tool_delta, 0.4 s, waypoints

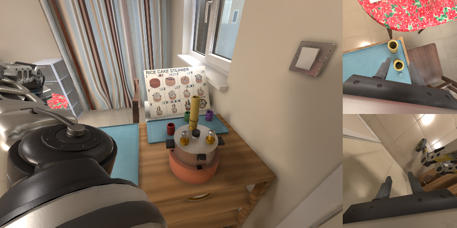R 387 296 -345, 0 100 0, -97 0 24, 44. L -601 327 521, -39 91 12, 29 0 96, 48. Base. Head 55 33. Camera 490, 0 54 84, 100 0 0

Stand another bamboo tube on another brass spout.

R500500500 L473502569501501501500 B500500500
